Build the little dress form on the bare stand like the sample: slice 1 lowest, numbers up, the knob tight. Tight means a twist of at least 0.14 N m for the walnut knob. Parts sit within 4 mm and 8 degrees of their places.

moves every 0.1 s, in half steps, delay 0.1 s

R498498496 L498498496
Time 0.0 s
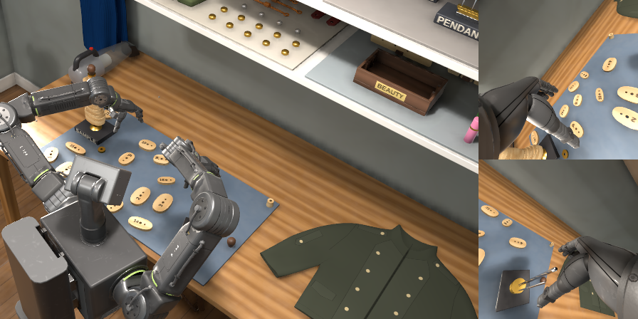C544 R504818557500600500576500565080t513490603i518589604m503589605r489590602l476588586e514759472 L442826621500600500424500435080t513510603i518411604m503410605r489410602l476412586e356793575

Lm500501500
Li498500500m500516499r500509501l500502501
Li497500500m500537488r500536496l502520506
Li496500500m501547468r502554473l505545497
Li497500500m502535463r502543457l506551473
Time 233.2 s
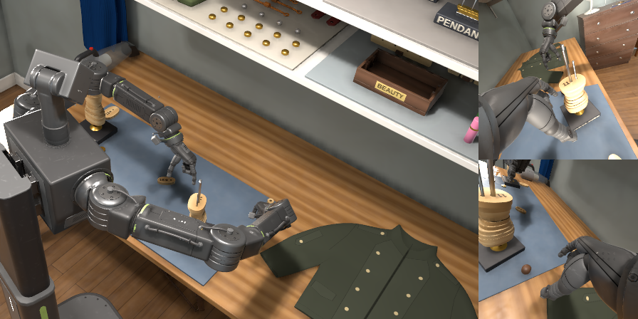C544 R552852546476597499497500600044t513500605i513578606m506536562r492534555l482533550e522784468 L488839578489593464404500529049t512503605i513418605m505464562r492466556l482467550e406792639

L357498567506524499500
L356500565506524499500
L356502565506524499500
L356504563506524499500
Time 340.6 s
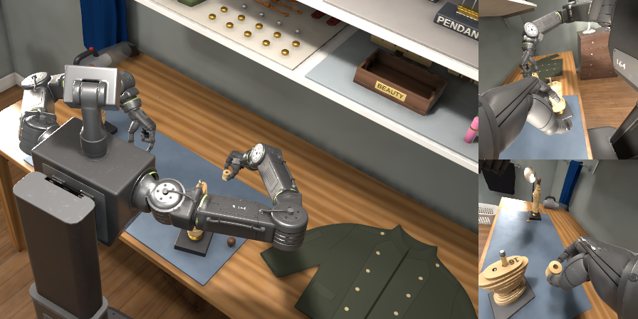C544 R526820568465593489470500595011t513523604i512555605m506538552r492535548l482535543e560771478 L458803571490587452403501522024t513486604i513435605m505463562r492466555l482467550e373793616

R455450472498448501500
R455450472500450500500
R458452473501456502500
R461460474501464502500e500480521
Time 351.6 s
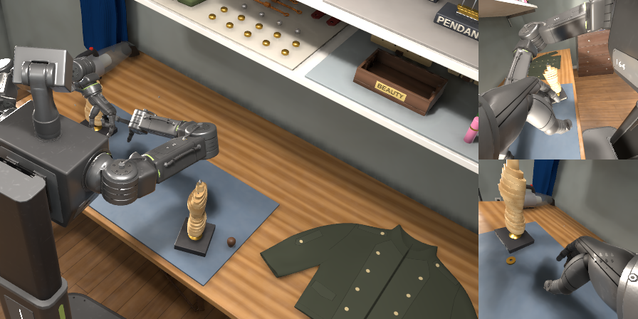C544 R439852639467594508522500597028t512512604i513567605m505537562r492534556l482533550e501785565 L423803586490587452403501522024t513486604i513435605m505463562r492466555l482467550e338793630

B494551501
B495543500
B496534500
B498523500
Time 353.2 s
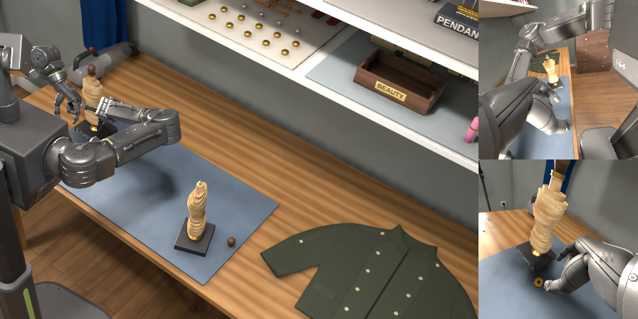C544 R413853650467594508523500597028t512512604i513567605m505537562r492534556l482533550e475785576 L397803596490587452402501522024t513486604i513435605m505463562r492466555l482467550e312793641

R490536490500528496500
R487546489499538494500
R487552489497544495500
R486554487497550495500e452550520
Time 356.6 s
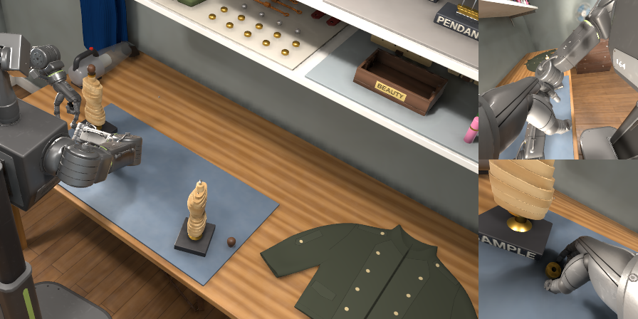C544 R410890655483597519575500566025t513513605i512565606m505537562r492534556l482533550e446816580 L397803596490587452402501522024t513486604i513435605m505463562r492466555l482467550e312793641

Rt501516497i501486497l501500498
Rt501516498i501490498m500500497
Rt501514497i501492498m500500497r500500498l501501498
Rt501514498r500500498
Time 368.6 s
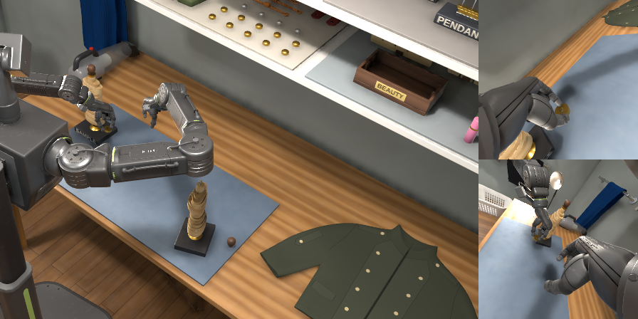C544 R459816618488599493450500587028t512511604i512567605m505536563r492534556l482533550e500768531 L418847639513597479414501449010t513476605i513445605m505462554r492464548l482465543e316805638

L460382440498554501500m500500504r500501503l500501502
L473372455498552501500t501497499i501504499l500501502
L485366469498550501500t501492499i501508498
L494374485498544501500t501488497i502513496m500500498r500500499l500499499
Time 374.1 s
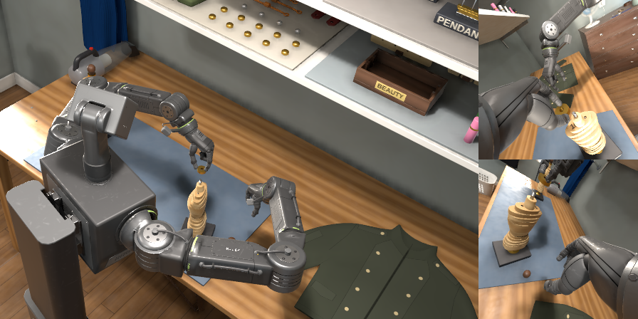C544 R546832543491600497467500594028t513511604i512567605m505536563r492534556l482533550e557775450 L505809561506596471406515531010t513476604i513445605m506463557r492465551l482466546e416790612

R486638528506452490500e493576570 L494532485494500485500
R487634530506454490500e487576568 L496532493
R487620530507462492500e484572566
R488602527505470493500
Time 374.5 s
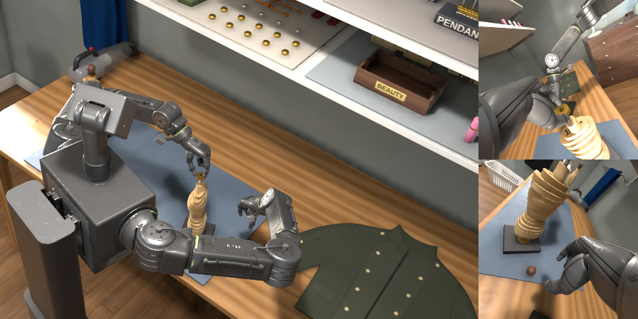C544 R544854548497600498443500582028t513511604i512567605m505536563r492534556l482533550e556787461 L505813558516593468408526530010t513476604i513445605m506463557r492465551l482466546e411794612

R487574523504482495500
R490552519
R493528513
hold
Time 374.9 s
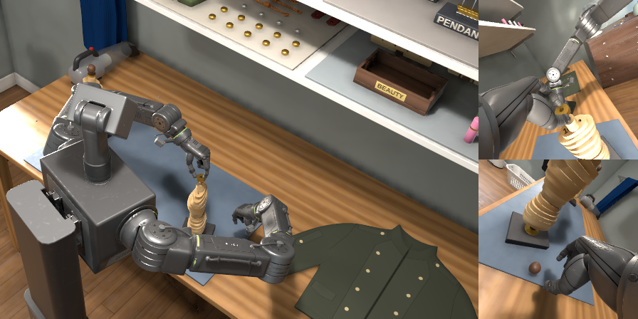C544 R543867552500600500433500574028t513511604i512567605m505536563r492534556l482533550e554795469 L505815558516593468408526530010t513476604i513445605m506463557r492465551l482466546e411795612

R498504501 L499500498
hold
hold
hold
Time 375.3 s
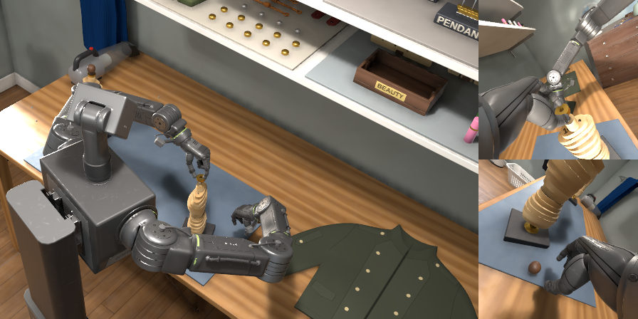C544 R542869553500600500433500574028t513511604i512567605m505536563r492534556l482533550e553796470 L505815558516593468408526530010t513476604i513445605m506463557r492465551l482466546e411795611

hold
hold
R501498497 L498500496
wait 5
L499500498502498499500
L499504498
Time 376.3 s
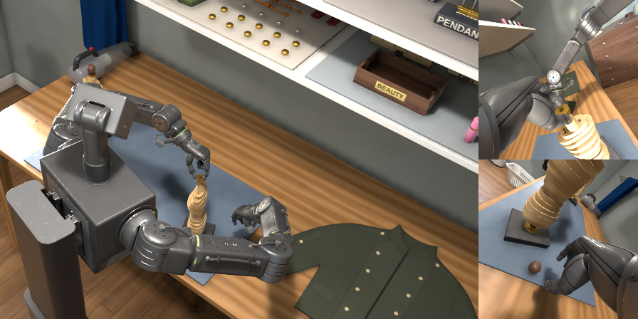C544 R543869553500600500433500574028t513511604i512567605m505536563r492534556l482533550e553796470 L505815558516593468408526530010t513476604i513445605m506463557r492465551l482466546e411795611

L499508498
L499510498
L499512498
L497512499
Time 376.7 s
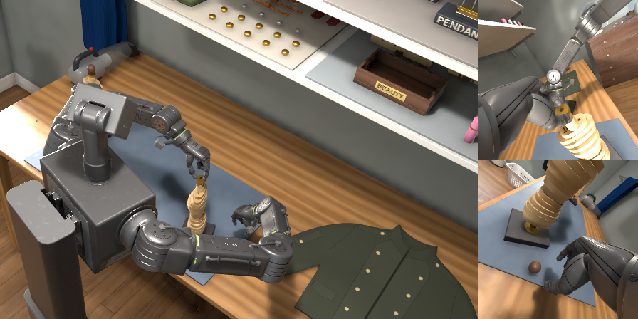C544 R543869553500600500433500574028t513511604i512567605m505536563r492534556l482533550e553796470 L505816558517593468408526529010t513476604i513445605m506463557r492465551l482466546e410795611

L497512499
L497512499
L498512496
L498510496
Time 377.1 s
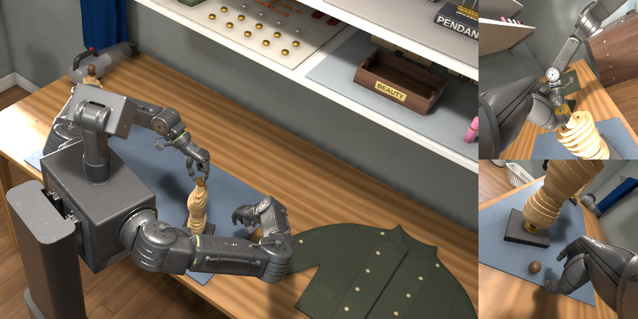C544 R543869553500600500433500574028t513511604i512567605m505536563r492534556l482533550e553796470 L505818558517593468408526529010t513476604i513445605m506463557r492465551l482466546e410796611

hold
hold
L499500498
hold
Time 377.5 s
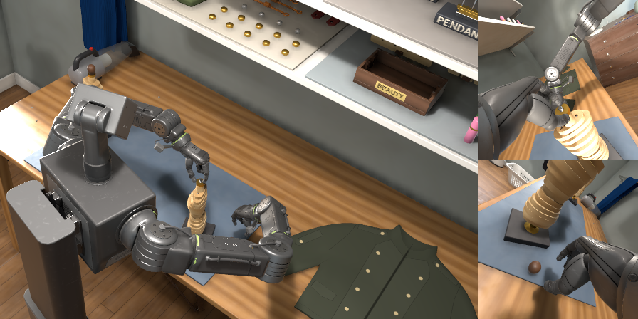C544 R543869553500600500433500574028t513511604i512567605m505536563r492534556l482533550e553796470 L505820558517593468408526529010t513476604i513445605m506463557r492465551l482466546e410797611

hold
L499502498
L499504498500502500500
hold
L498502501t500497499i501503499
L497502499t500499500i500501500
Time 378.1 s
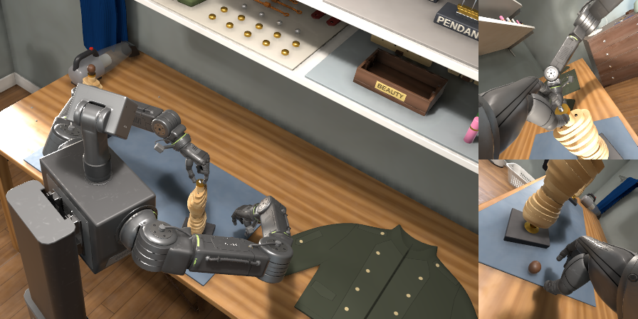C544 R543869553500600500433500574028t513511604i512567605m505536563r492534556l482533550e553796470 L505820558517593468408526530010t513476604i513445605m506463557r492465551l482466546e410797611

L497502499t500501500i500499500
Lt500502500i500499500
L499500498t500502500i500498500
Lt500503500i500497500
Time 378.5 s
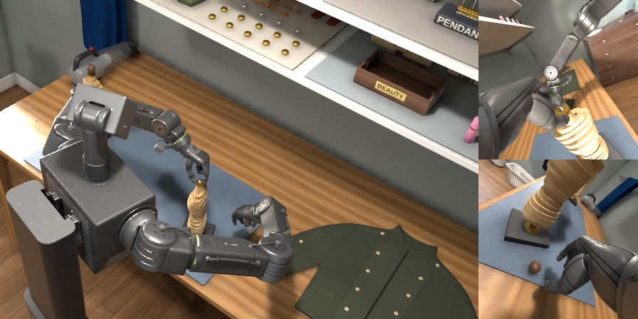C544 R543869553500600500433500574028t513511604i512567605m505536563r492534556l482533550e553796470 L505821558516593468408526530011t513478604i513444605m506463557r492465551l482466546e410797611

Lt500507500i500493500m500500502r500500501l500500501
Lm500500503r500500502
Lm500500504l500500501
L499498498l500500501
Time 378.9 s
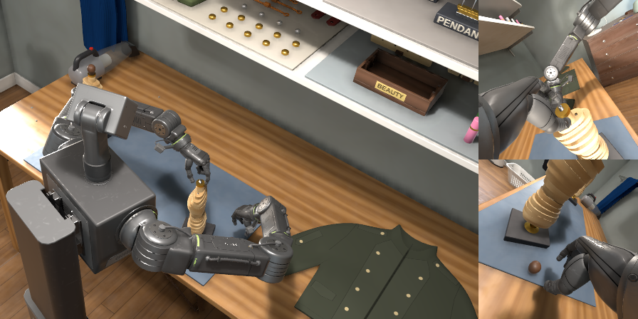C544 R543869553500600500433500574028t513511604i512567605m505536563r492534556l482533550e553796470 L505821558516593468408526530021t513484604i513437605m506463559r492465552l482466546e410797611

L499486503r499500502l500500501
L500472509m499500501l500500501
L497448524l500500501
L489432538t499500500r500501501l500500501
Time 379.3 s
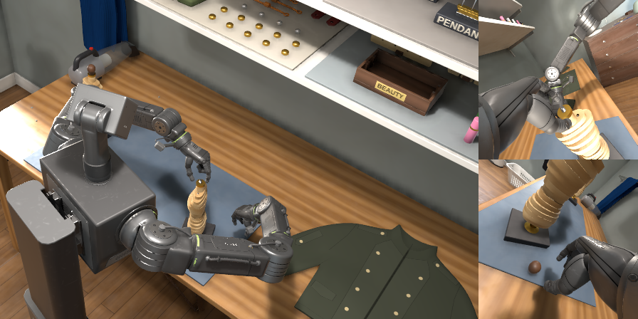C544 R543869553500600500433500574028t513511604i512567605m505536563r492534556l482533550e553796470 L505818559516593468408526530022t513485604i513436605m505463562r491465554l482466548e410797611

L462436560l500500501
L435456577l500500501
L421502580
L420550571
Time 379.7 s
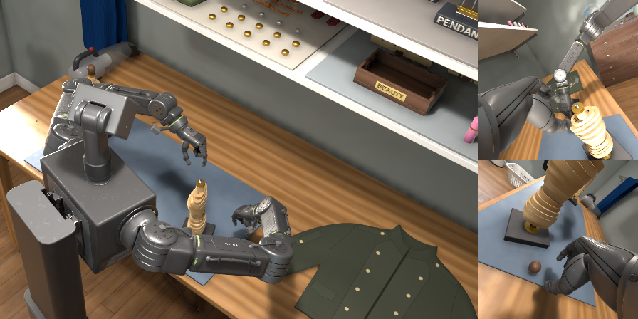C544 R543869553500600500433500574028t513511604i512567605m505536563r492534556l482533550e553796470 L500810568517593468408526530022t512485604i513436605m505463562r491466555l482466549e404792612

L439596551e419506481
L461622533
L480636518
L489636506
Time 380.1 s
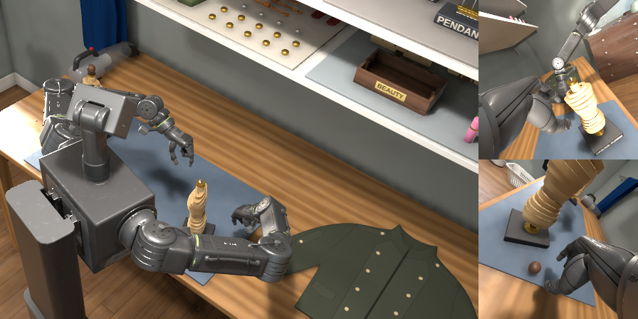C544 R542869553500600500433500574028t513511604i512567605m505536563r492534556l482533550e553796470 L491823577517593468408527530022t512485604i513436605m505463562r491466555l482466549e390792609

L494624501
L496606497
L496580497
L498558496
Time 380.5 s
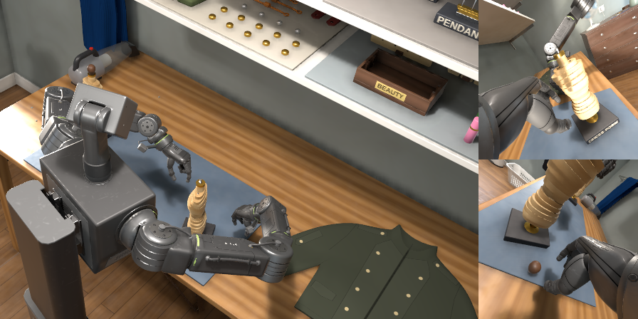C544 R543869553500600500433500574028t513511604i512567605m505536563r492534556l482533550e553796470 L490842577516593468408527530022t512485604i513436605m505463562r491466555l482466549e389798607

L498534496
hold
hold
hold
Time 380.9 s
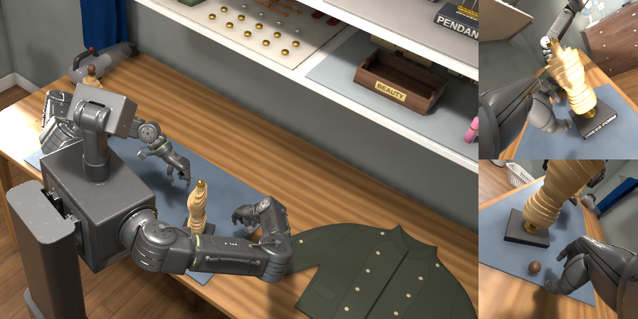C544 R543869553500600500433500574028t513511604i512567605m505536563r492534556l482533550e553796470 L490848577516593468408526530022t512485604i513436605m505463562r491466555l482466549e389801606

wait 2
Rt500498501i501504501m500500503
Rt500491501i503511501m499505519
Rt500484500i504514500m499524536
Rt500482498i505517498m500544536
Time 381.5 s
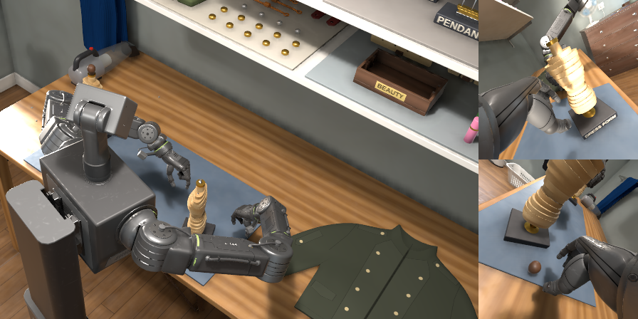C544 R543869553500600500433500574038t512506605i514575606m505537575r492534556l482533550e553796470 L490848577516593468408526530022t512485604i513436605m505463562r491466555l482466549e389801606

Rt500487498i505512498m501546522
Rm501529506
Rm501515500
hold
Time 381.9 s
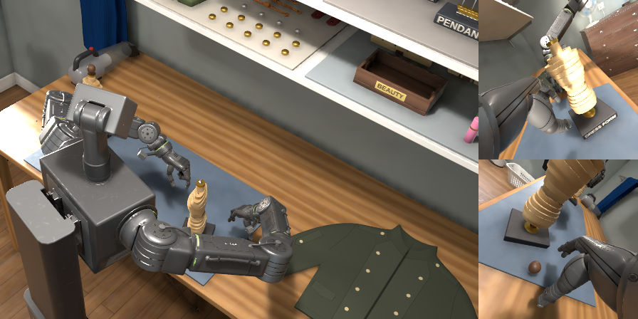C544 R543869553500600500433500574080t512490603i520589604m505585605r492534556l482533550e553796470 L490848577516593468408526530022t512485604i513436605m505463562r491466555l482466549e389801606

Rm500503500
Rt500501500i500499500m500498500
R496504497t500506501i500494501m500492500
R489514497t500511501i500488501m500488500
R480530497t500515501i500486501m500488500
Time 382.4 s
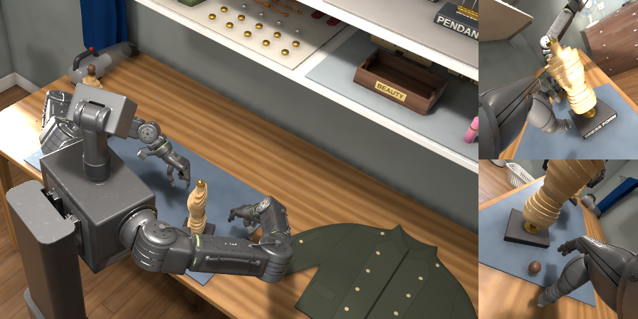C544 R543869553500600500433500574080t513492604i520587605m505586605r492534556l482533550e553796470 L490848577516593468408526530022t512485604i513436605m505463562r491466555l482466549e389801606

R473546497t500513500i500488500m500488500
R471558497t500508500i500495500m500493500
R473564497t500506500i500497500m500496500r500500499l500500499
R480560497i500498500m500498500r499500500
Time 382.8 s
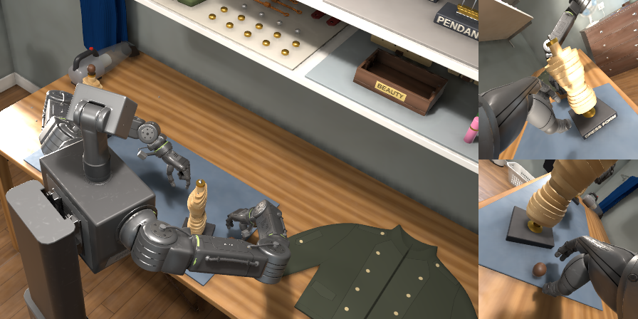C544 R539875553500600500433500574052t513507604i520572605m505572605r492534556l482533550e552800471 L490848577516593468408526530022t512485604i513436605m505463562r491466555l482466549e389801606

R487554498i500499500m500499500e485528515
R494542497t500507500i500497500m500496500r500500499
R496530497t500501500m500497500r501500500
R498518496t500503500
